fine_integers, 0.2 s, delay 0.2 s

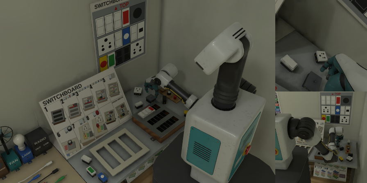R 532 -385 58, -1 0 -100, 99 -13 0, 35, tips 15 12 124, 15 81 126, 6 43 74, -10 40 66, -21 38 59. Base. Camera -187 604 1051, 50 -60 -63, -77 -64 0
53178,-38528,5833,-23575,-20738,81,3477,1476,1231,12442,1526,8095,12565,643,4321,7387,-972,3995,6575,-2107,3850,5892,0,0,0

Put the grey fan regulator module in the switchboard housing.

53092,-38401,4220,-23566,-20731,-56,3422,1519,1155,12444,1523,8098,12562,644,4332,7371,-974,3999,6574,-2080,3850,5904,1,9,-3
